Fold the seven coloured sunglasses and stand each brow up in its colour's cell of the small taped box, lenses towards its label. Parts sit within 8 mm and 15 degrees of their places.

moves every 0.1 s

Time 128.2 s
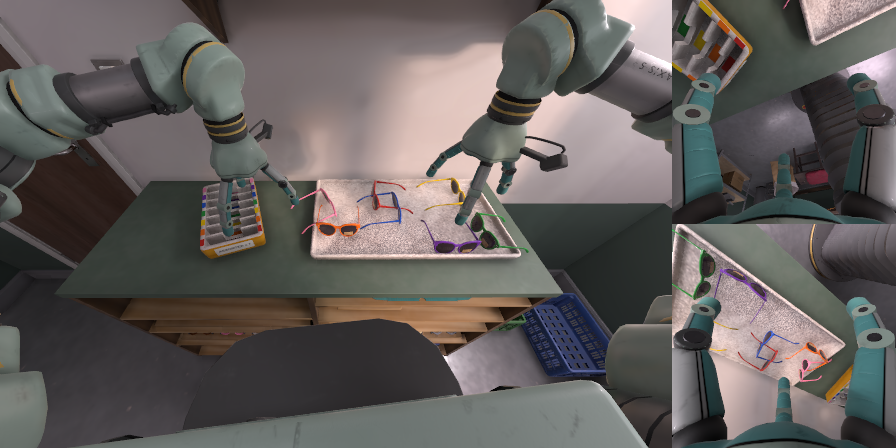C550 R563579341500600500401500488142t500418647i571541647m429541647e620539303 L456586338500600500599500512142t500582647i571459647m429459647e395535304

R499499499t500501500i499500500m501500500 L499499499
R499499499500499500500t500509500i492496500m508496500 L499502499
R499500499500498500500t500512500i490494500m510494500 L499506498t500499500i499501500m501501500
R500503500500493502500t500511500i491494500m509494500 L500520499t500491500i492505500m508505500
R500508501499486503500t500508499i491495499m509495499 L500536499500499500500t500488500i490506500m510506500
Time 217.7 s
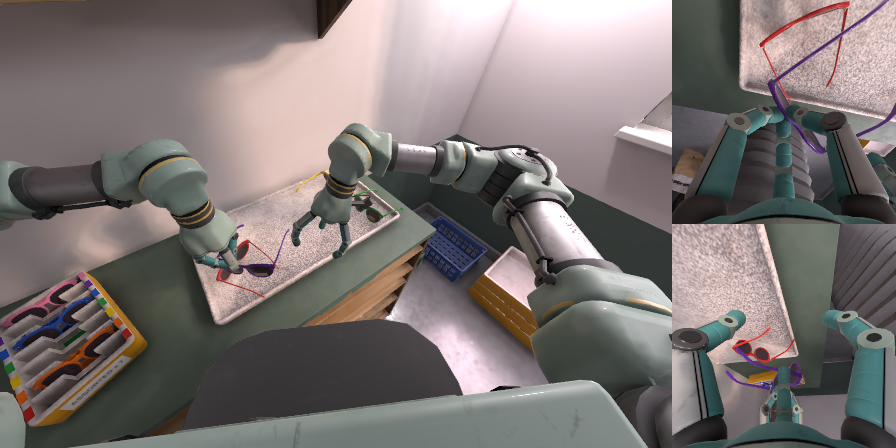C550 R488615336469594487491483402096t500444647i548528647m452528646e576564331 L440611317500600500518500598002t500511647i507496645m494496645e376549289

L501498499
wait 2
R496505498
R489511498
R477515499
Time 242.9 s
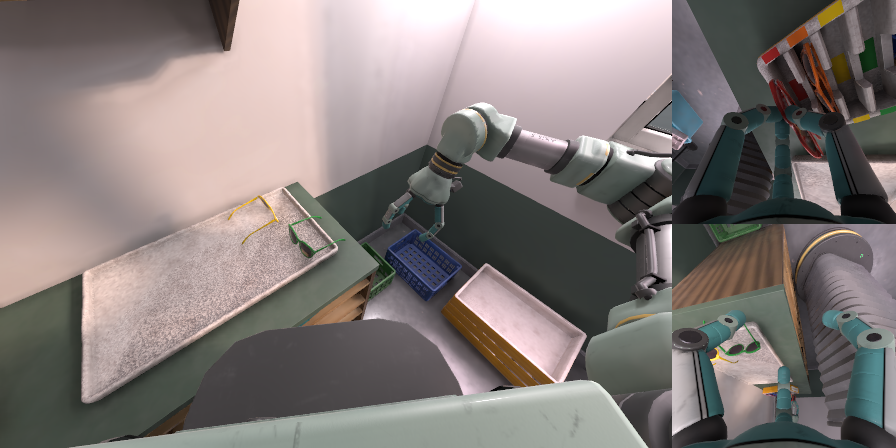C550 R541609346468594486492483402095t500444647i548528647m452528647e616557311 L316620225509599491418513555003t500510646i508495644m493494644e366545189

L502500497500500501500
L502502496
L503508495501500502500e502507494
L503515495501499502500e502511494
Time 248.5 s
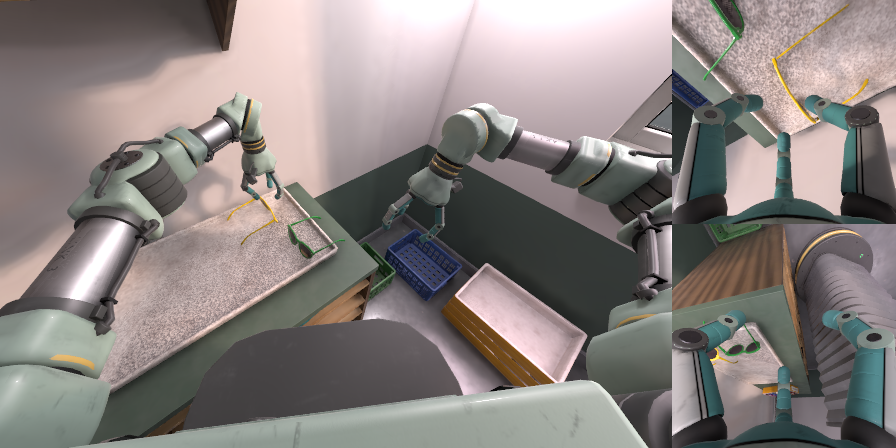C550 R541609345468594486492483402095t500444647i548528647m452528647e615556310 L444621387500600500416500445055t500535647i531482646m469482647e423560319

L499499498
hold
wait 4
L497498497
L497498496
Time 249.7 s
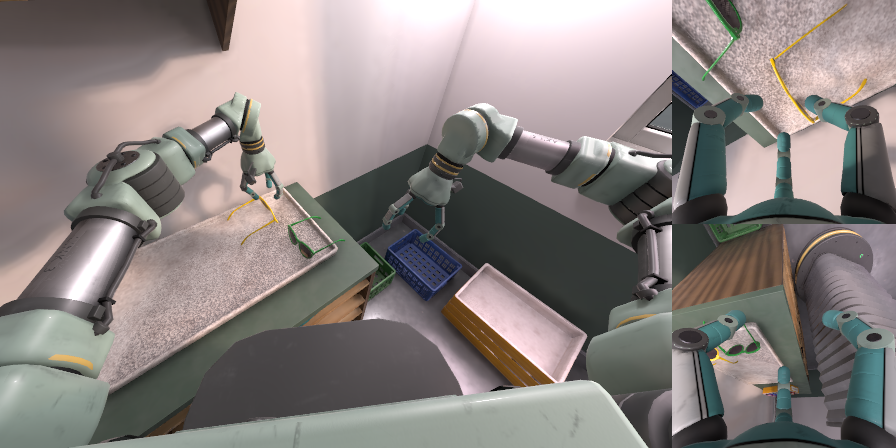C550 R541609345468594486492483402095t500444647i548528647m452528647e615557310 L443621387500600500416500445055t500535647i531482646m469482647e422560318

L500506491t500490500i492505500m509505500
L500517487t500488500i490506500m510506500
L499526487t500495500i496502500m504503500
L499533490t500495500i496502500m505503500
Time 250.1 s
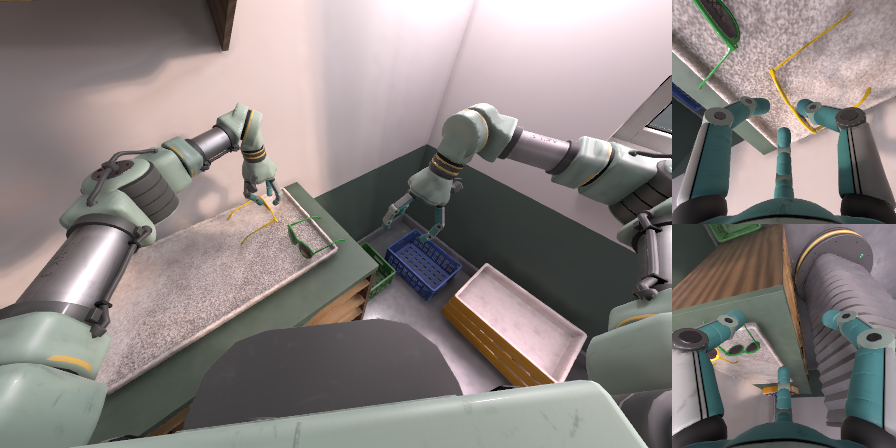C550 R541609345468594486492483402095t500444647i548528647m452528647e615557310 L443625384500600500416500445037t500525647i524487646m477487647e418563317

L500534494t500495500i496502500m505503500
L500527497t500495500
L500518498t500495500i496502500m505503500
Lt500495500i496502500m505503500
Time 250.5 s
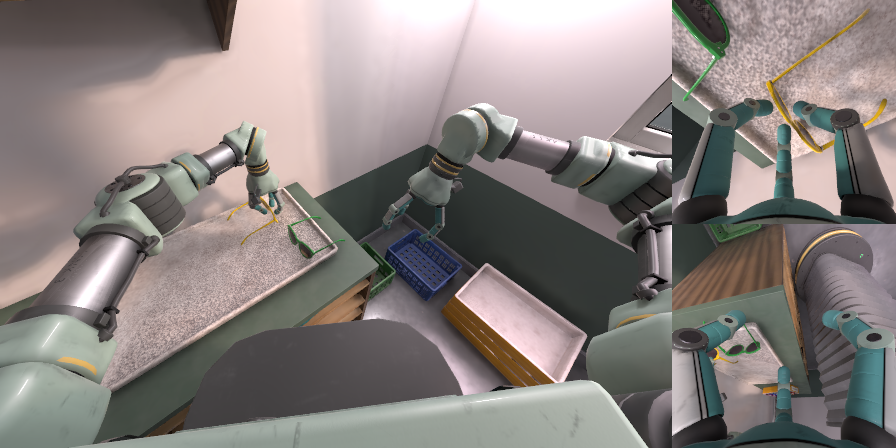C550 R541609345468594486492483402095t500444647i548528647m452528647e615557310 L443636383500600500416500445026t500520647i520489647m482490647e419569316

L499502498t500495500i496502500m505503500
Lt500495500i496502500m505503500
Lt500495500i496502500m505503500
Lt500495500i496502500m505503500
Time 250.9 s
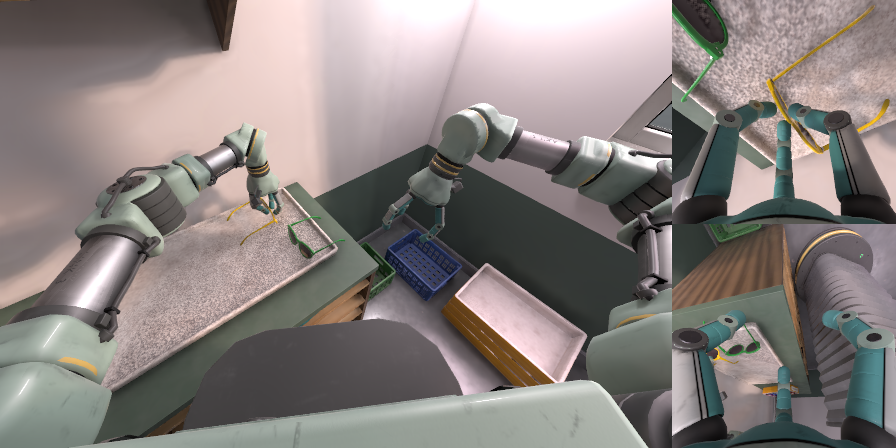C550 R541609345468594486492483402095t500444647i548528647m452528647e615557310 L443636383500600500416500445015t500514647i515491647m487493647e419570317

Lt500495500i496503500m505503500
Lt500495500i496503500m503502499
Lt500500499i496503500m501500499
Lt500501499i495503500
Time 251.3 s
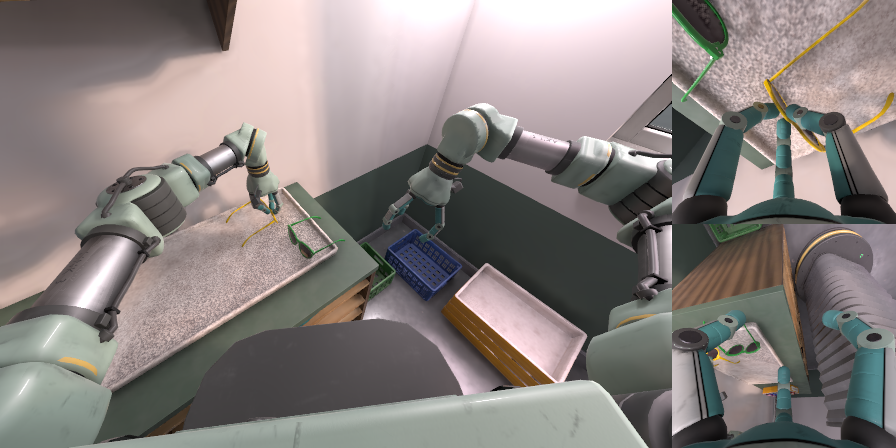C550 R541609345468594486492483402095t500444647i548528647m452528647e615557310 L443636383500600500416500445010t500512647i512493647m490493647e419570317

Li494503499
Li494503500
L499496498t500494498i495503497m506504497
L500491498t500488495i490507493m512508493
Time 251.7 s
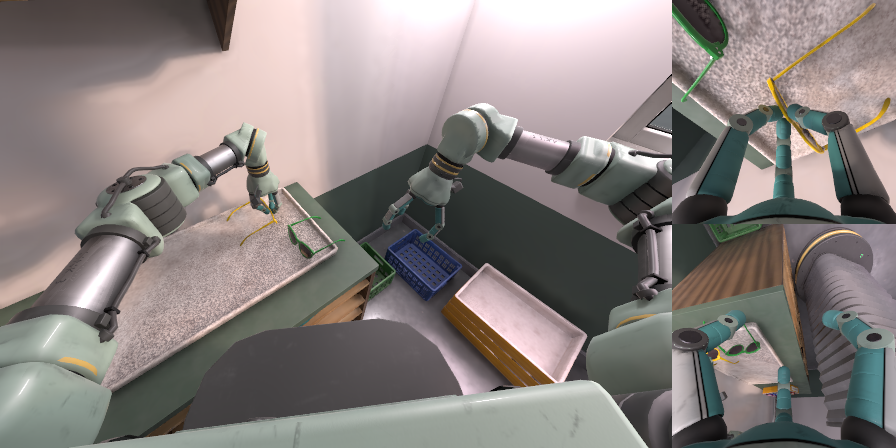C550 R541609345468594486492483402095t500444647i548528647m452528647e615557310 L443636383500600500416500445005t500512647i507495647m492494646e419570316

L499478498t500483491i485511487m518511488
L499461498m515510489
R498499498 L499446496500502500500t500484491i486512489
R496499498 L499438493500505500500t500485492i484511488m515510489
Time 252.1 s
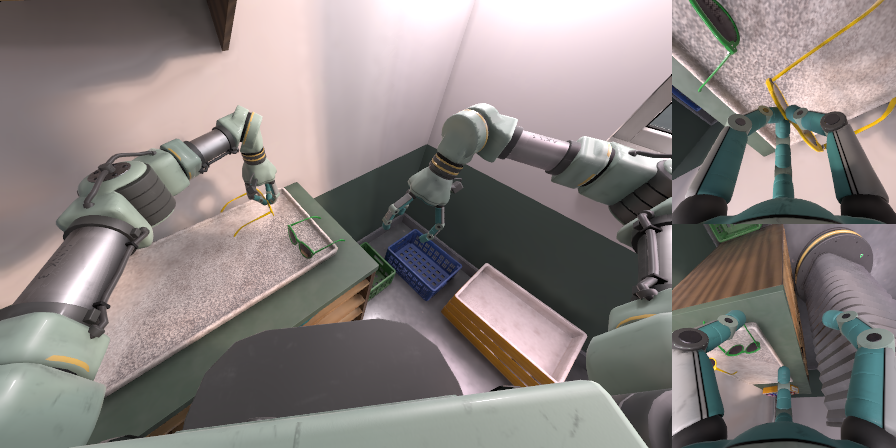C550 R541609345468594486492483402095t500444647i548528647m452528647e615557310 L443624383500600500416500446001t500511646i506495645m494495645e417564317

R489499497 L499445485500512500500
R482500496 L498460476500521500500
R473501495 L497477465499533500500
R465502494 L496489455499543500500
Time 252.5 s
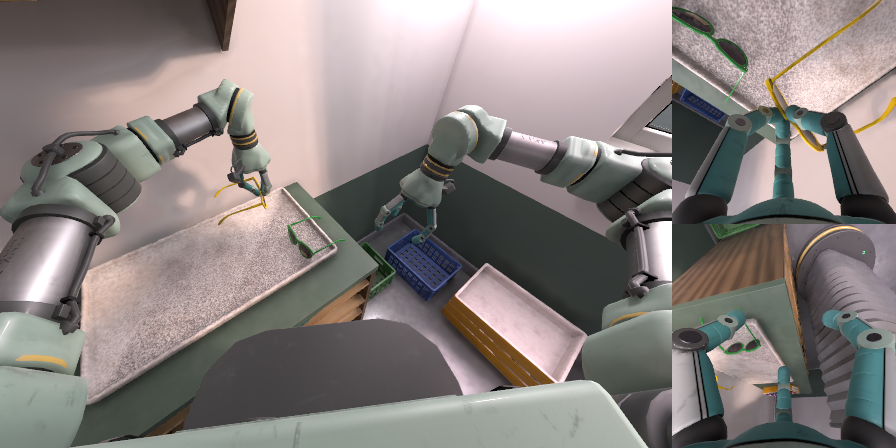C550 R535610344468594486492483402095t500444647i548528647m452528647e613557312 L443611375499600500405500469001t500510646i505495645m494495645e409554314

R459502493 L495496448499551500500
R457502492 L495499444499554500500
R457502491 L496499443499556499500
R457503491 L497499442499556500500
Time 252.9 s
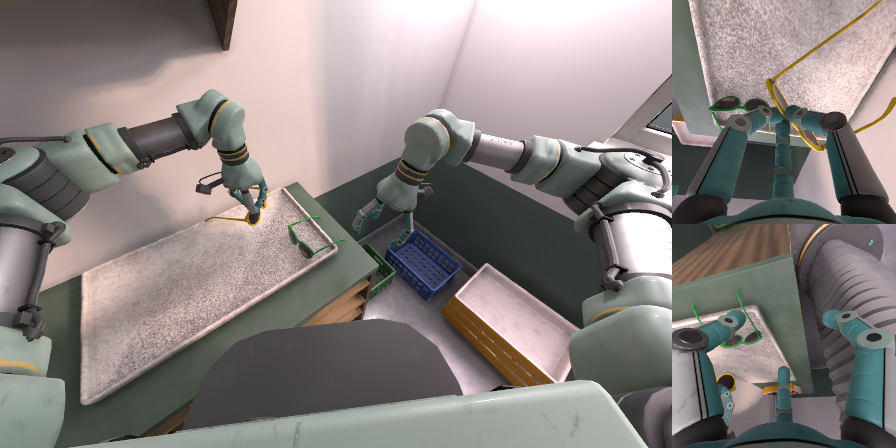C550 R521611342468594486492483402095t500444647i548528647m452528647e605559319 L442611358500600500405499530001t500510646i505495645m494495645e396552307

R457503491 L497499443499556500500
R456503492 L497498443499556500500
R457503492 L496499444499556500500
R457503492 L496499443499556499500
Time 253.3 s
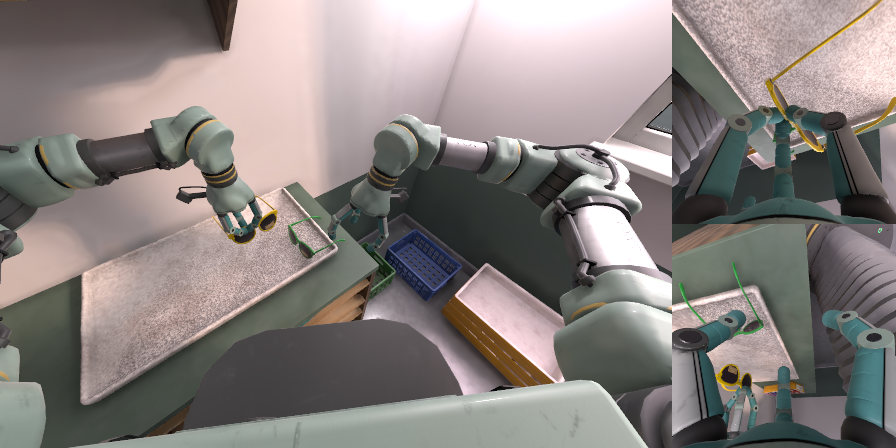C550 R509612340468594486492483402095t500444647i548528647m452528647e594561325 L442611342499600500435499576001t500510646i505495645m494495645e386549299

R458503492 L496499444499555499500
R459502492 L497498446499554500500
R463502493 L498498452499548500500
R470501494 L499498460499540500500
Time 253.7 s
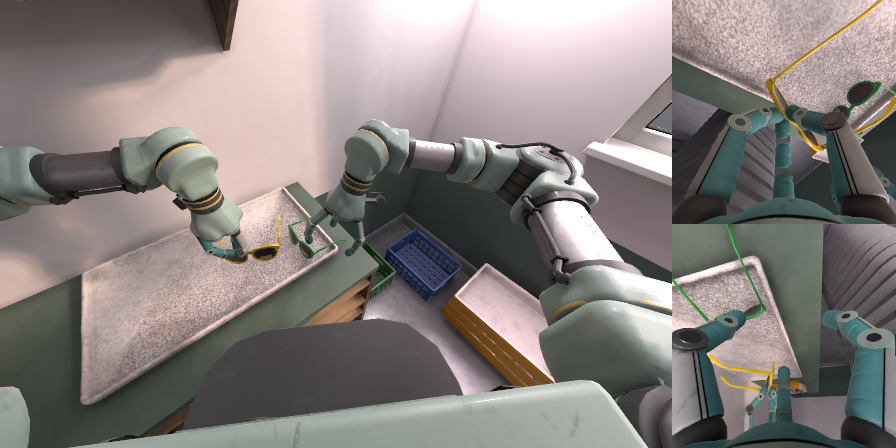C550 R494614337468594486492483402095t500444647i548528647m452528647e583562330 L441611323500600500497500600001t500510646i505495645m494495645e379547292

R479501496 L499499471499528500500
R488500497 L500499482499518500500
R495500498 L500499491500509500500
L501499496
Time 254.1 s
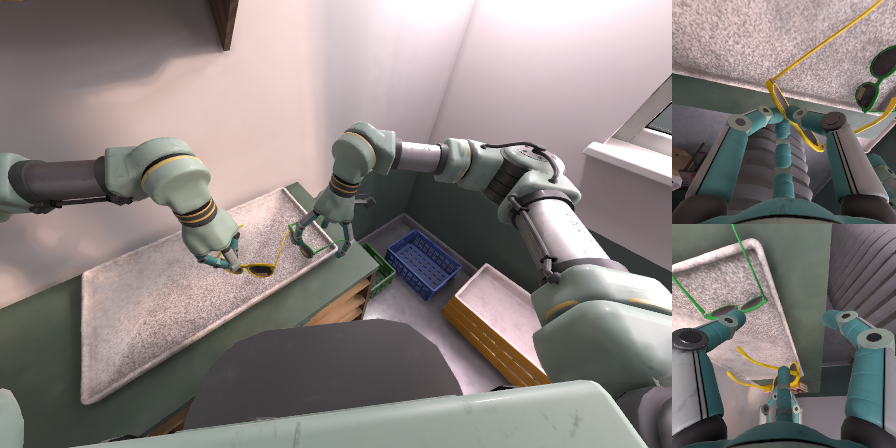C550 R490614336468594486492483402095t500444647i548528647m452528647e577563331 L441611317500600500518500598001t500510646i505495645m494495645e377546289

hold
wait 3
L502498499
L503498500
hold
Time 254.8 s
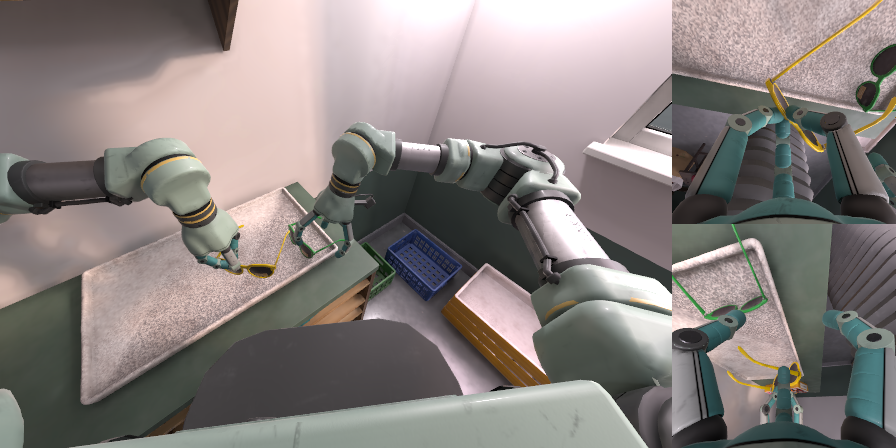C550 R490614336468594486492483402095t500444647i548528647m452528647e577563331 L441611317500600500518500598001t500510646i505495645m494495645e377546289

hold
hold
hold
R494507498
R486515498
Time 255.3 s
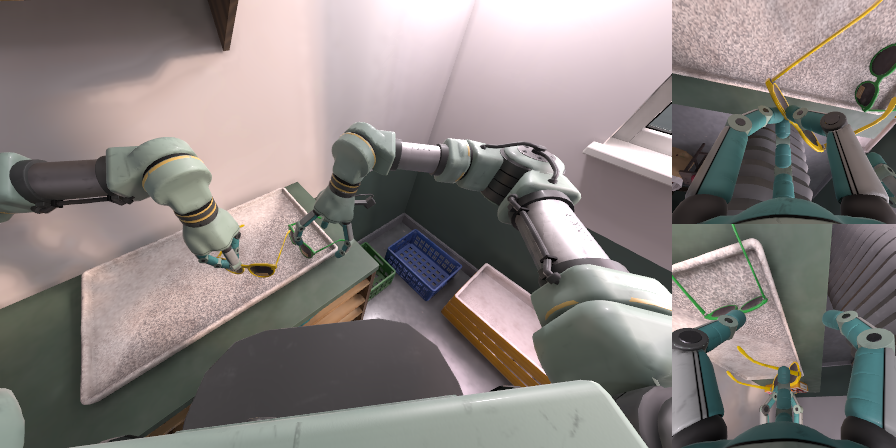C550 R489614336468594486492483402095t500444647i548528647m452528647e577563331 L441611317500600500518500598001t500510646i505495645m494495645e377546290

R474519499500499500500
R465516500
R458509497
R456503491500499500500
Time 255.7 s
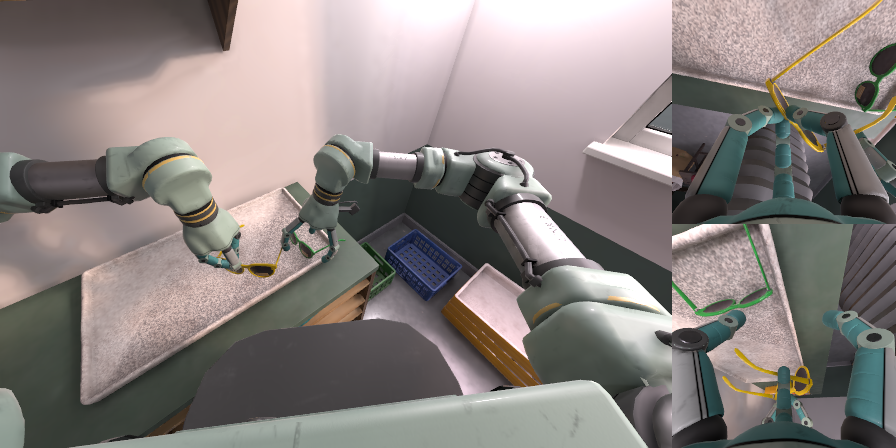C550 R479620336469594485492482402095t500444647i548528647m452528646e567567333 L441611317500600500518500598001t500510646i505495645m494495645e377546290

R459498482
R466496474
R476496473
R486497478
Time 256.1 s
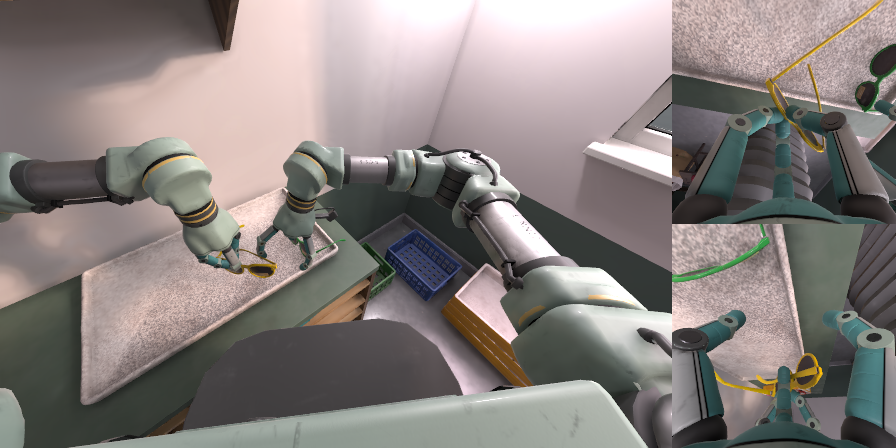C550 R467620329469594485493482402095t500444647i548528647m452528646e556568334 L441611317500600500518500598001t500510646i505495645m494495645e377546290

R495497490
R499496504
R498489523
R492483539
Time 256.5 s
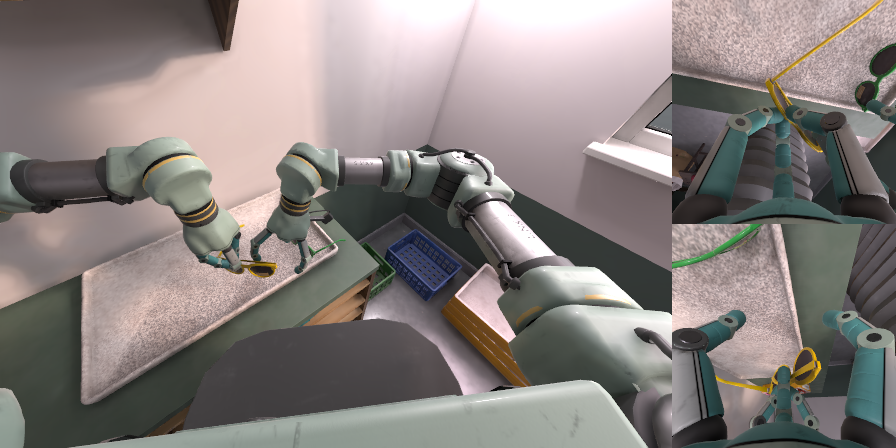C550 R465619329469594485493482402095t500444647i548528647m452527646e554567334 L441611317500600500518500598001t500510646i505495645m494495645e377546290

R476480543
R459481537
R445486525501500500500
R440493515
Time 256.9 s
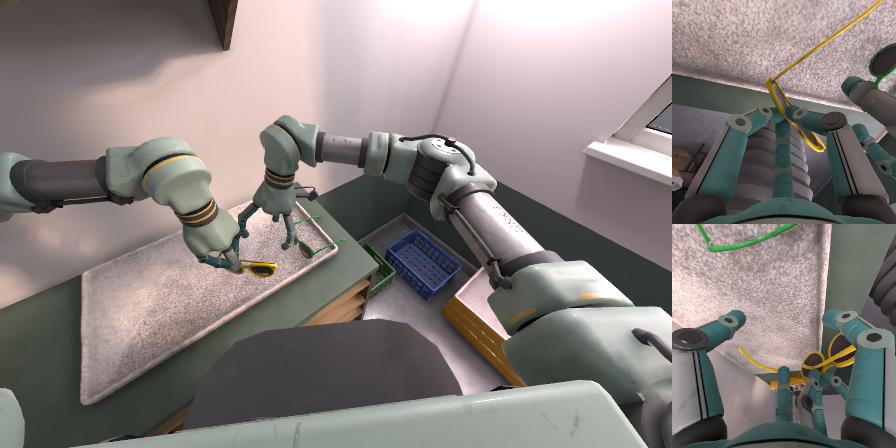C550 R454613342469594485493482402095t500444647i548528647m452527646e540561333 L441611317500600500518500598001t500510646i505495645m494495645e377546290

R450505506
R466514501
R489519497
R508517495
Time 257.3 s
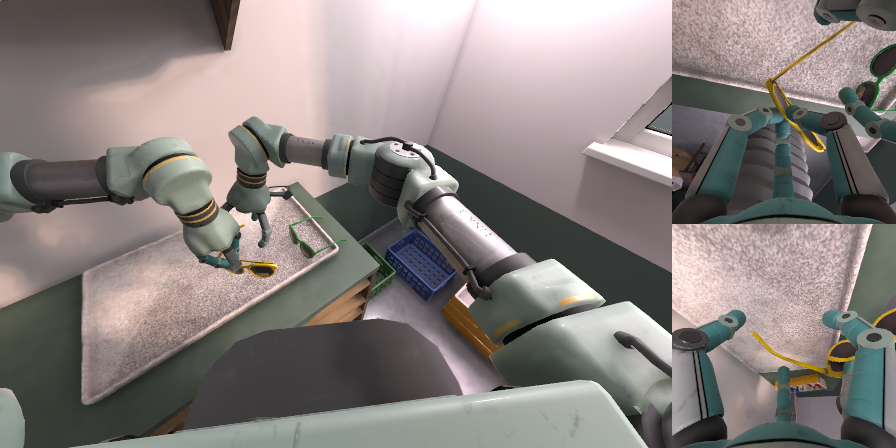C550 R441617344469594485493482402095t500444647i548528647m452527646e526562330 L442611317500600500518500598001t500510646i505495645m494495645e378546290

R529511493
R544506490
R551502482
R550500473
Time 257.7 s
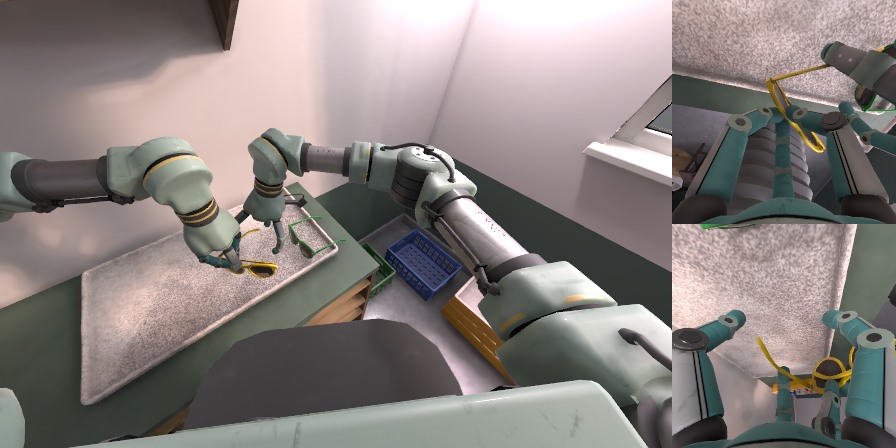C550 R451620341469594486493483402095t500444647i548528647m452528646e539565333 L441611317500600500518500598001t500510646i505495645m494495645e378546290

R540498465
R528498462
R515498467
R507498476
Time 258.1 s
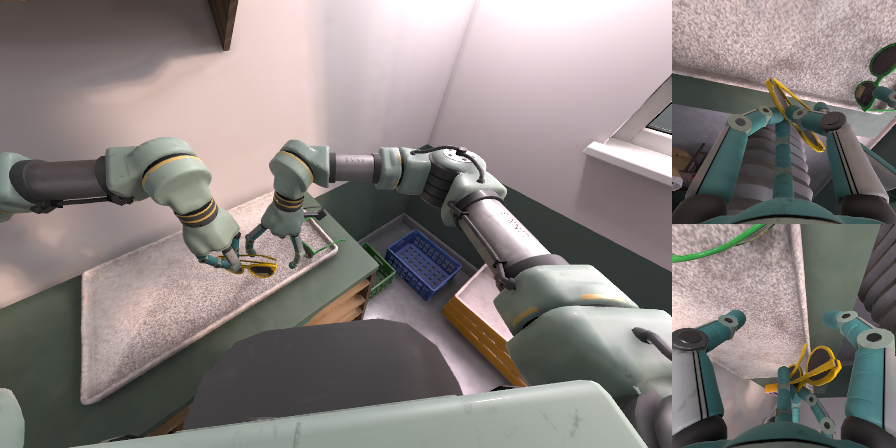C550 R462620330468594486493483402095t500444647i548528647m452527646e550566334 L441611317500600500518500598001t500510646i505495645m494495645e377546290

hold
hold
R501499497m500501500
hold
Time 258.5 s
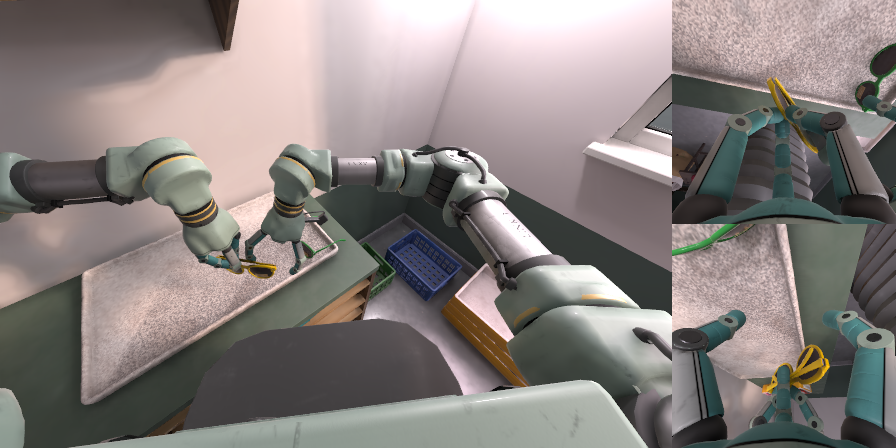C550 R462620328469594486493483402095t500444647i548528647m452527646e551566334 L441611317500600500518500598001t500510646i506495645m494494645e377546290

hold
Rm500502500
hold
R501499499
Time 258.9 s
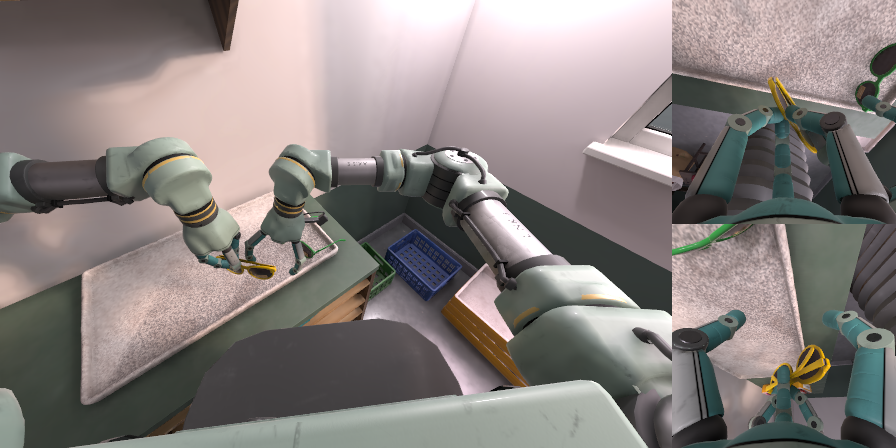C550 R462620327469594486493483402095t500444647i548528647m452527646e551567334 L441611317500600500518500598001t500510646i506495645m494494645e377546290

R503498502
R505497505m499503501
R510495512 L499499498
R514493518m499501500 L495499496500499500500
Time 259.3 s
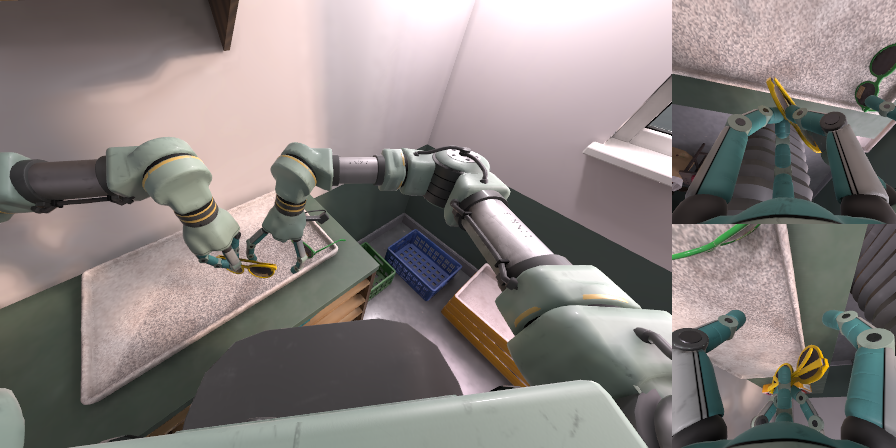C550 R463619329469594486493483402097t500444647i548528647m451529647e552566334 L441611317500600500518500598001t500510646i505495645m494494645e377546290

R519492519m500499500 L484500489500496500500
R523493515 L472500482499493499500
R528493510 L455502473499489499500
R532494505 L441502465499486499500
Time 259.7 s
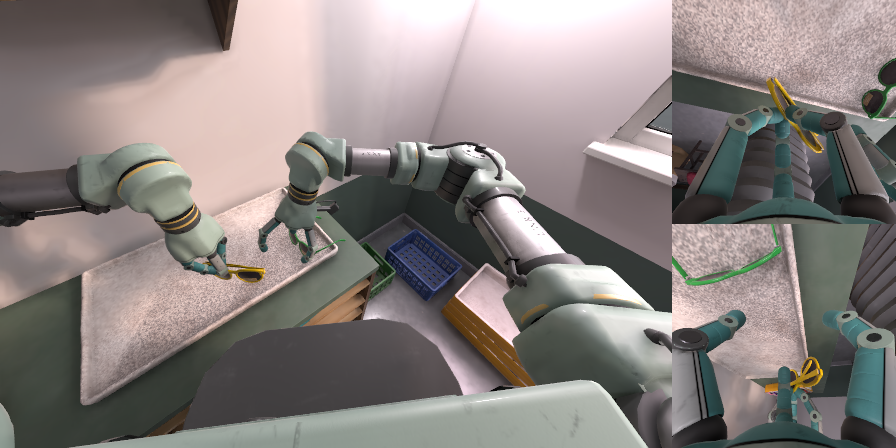C550 R469618334469594486493483402096t500444647i548528647m451529647e558564334 L435611313500600499513501599001t500510646i505495645m494494645e370547281

R536493504 L430503459499484499500
R539494503 L425503455499483499500
R541494504 L423504454498482499500
R542494504 L422504455498482499500
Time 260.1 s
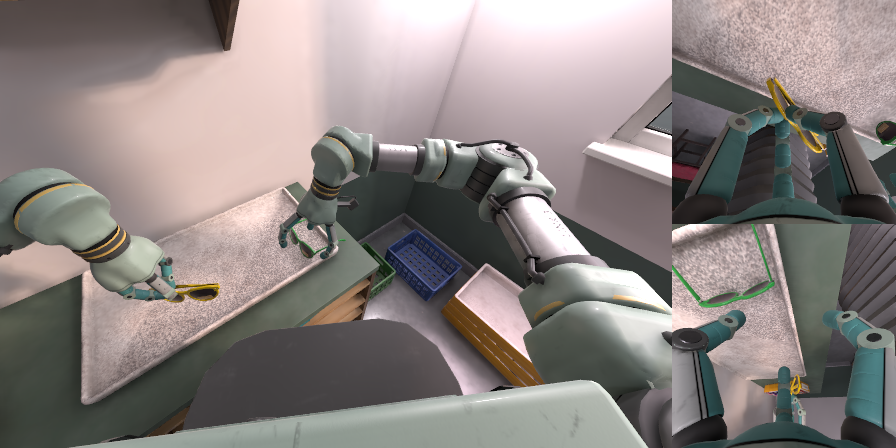C550 R482616337469594486493483402096t500444647i548528647m451529647e570563333 L409613299503600498493502600001t500510646i505495645m494494645e357551251

R542494504 L422504455498482499500
R541494504 L422504455498482499500
R541494504500501500500 L422503454498482499500
R541494504 L422503454497482499500e509514430
